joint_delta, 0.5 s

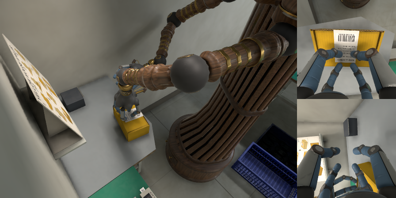R joints 60 50 -123 114 -30 -55 -51, 705 -75 972, 91 23 -34, -40 63 -66, 60, tips 0 -40 179, 40 0 179, 0 39 179, -40 0 179. L joints 26 94 -128 94 92 -52 42, 670 125 916, -1 0 -100, -92 40 1, 43, tips 0 30 179, 30 0 179, 0 -33 180, -31 -1 180. Torso joints 473. Base. Camera 699 798 1808, -14 -65 -75, -99 14 6

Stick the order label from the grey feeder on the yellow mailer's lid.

R500501501499502501500501t500500500i500500500m500500500r500500500 L512474519498463481510497t500500500i500500500m500503499r501500500 T499 B500500500
